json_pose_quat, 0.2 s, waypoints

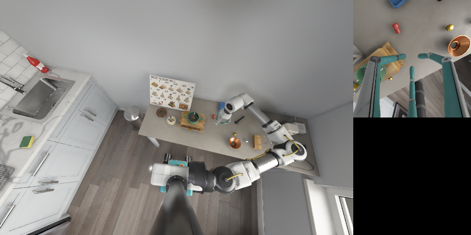R 442 -302 167, 0 0 -100, -94 -33 0, 39, tips 0 -26 200, 22 13 199, -23 13 199. Base. Camera 41 -3 1077, 41 5 -91, 11 -99 -1
{"arm": {"position": [0.442, -0.302, 0.167], "rotation": [0.001, -0.815, 0.579, 0.003], "gripper": 0.039, "thumb": [0.000, -0.026, 0.200], "index": [0.022, 0.013, 0.199], "middle": [-0.023, 0.013, 0.199]}, "base": [0.000, 0.000, 0.000]}

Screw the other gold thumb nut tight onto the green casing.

{"arm": {"position": [0.430, -0.356, 0.145], "rotation": [0.000, -0.918, 0.397, 0.004], "thumb": [0.000, -0.026, 0.199]}}
